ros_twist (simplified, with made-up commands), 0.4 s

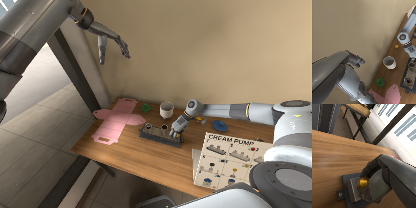R 440 -239 891, -1 -1 -100, -27 96 0, 29, tips 13 24 123, 25 67 124, 6 73 125, -14 43 57. L 631 46 1335, 0 -1 -100, -48 88 -1, 96, tips 17 13 122, 29 -106 123, 6 -107 125, -18 -107 121. Base. Camera 128 -20 1502, 71 -17 -69, -23 -97 0

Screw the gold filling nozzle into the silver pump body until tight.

right_twist: {linear: {x: 0.000, y: 0.000, z: 0.000}, angular: {x: 0.00, y: 0.00, z: -0.01}}
right_gripper: {position: 0.029}
right_thumb: {thumb_x: -0.015, thumb_y: -0.069, thumb_z: 0.021}
right_index: {index_x: 0.002, index_y: 0.026, index_z: 0.006}
right_middle: {middle_x: 0.000, middle_y: 0.047, middle_z: 0.014}
right_ring: {ring_x: 0.000, ring_y: 0.000, ring_z: 0.000}
left_twist: {linear: {x: 0.000, y: 0.000, z: 0.001}, angular: {x: 0.00, y: 0.00, z: 0.00}}
left_gripper: {position: 0.096}
left_thumb: {thumb_x: 0.000, thumb_y: 0.000, thumb_z: 0.000}
left_index: {index_x: 0.000, index_y: 0.000, index_z: 0.000}
left_middle: {middle_x: 0.000, middle_y: 0.000, middle_z: 0.000}
left_ring: {ring_x: 0.000, ring_y: 0.000, ring_z: 0.000}
cmd_vel: {linear: {x: 0.000, y: 0.000}, angular: {z: 0.000}}
